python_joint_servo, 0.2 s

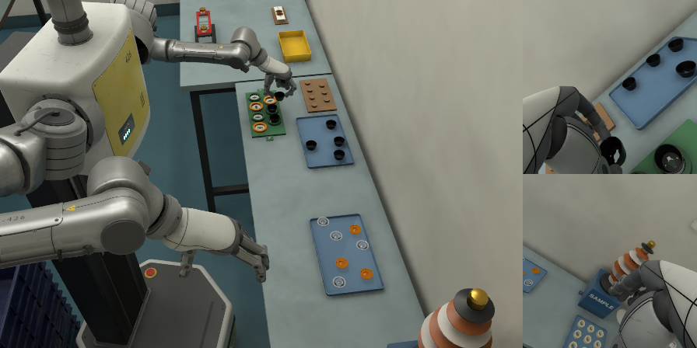R joints 78 123 -72 131 -82 46 -159, 419 -376 1241, 5 1 -100, 98 18 5, 104, tips 9 -10 133, 25 112 135, 7 113 135, -11 113 131. L joints -28 44 13 118 40 -53 12, 381 569 879, 4 0 -100, -99 -12 -4, 19, tips 16 -25 122, 18 -73 124, 7 -48 68, -11 -46 61. Torso joints 835. Base. Camera 577 -823 1920, -14 69 -71, 99 16 -3
right.servo_j([1.355, 2.139, -1.261, 2.287, -1.433, 0.812, -2.768])
right.gripper.move(0.104)
right.move_thumb(0.009, -0.010, 0.133)
right.move_index(0.025, 0.112, 0.135)
right.move_middle(0.007, 0.113, 0.135)
right.move_ring(-0.011, 0.113, 0.131)
left.servo_j([-0.489, 0.768, 0.229, 2.066, 0.693, -0.930, 0.210])
left.gripper.move(0.019)
left.move_thumb(0.016, -0.025, 0.122)
left.move_index(0.018, -0.073, 0.124)
left.move_middle(0.007, -0.048, 0.068)
left.move_ring(-0.011, -0.046, 0.061)
torso.move(0.835)
base.move(0.000, 0.000, 0.000)

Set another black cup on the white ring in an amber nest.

right.servo_j([1.355, 2.137, -1.260, 2.286, -1.433, 0.813, -2.767])
left.servo_j([-0.540, 0.758, 0.288, 2.010, 0.728, -0.886, 0.171])
left.gripper.move(0.004)
left.move_thumb(0.016, -0.031, 0.121)
left.move_index(0.019, -0.067, 0.122)
left.move_ring(-0.011, -0.045, 0.061)
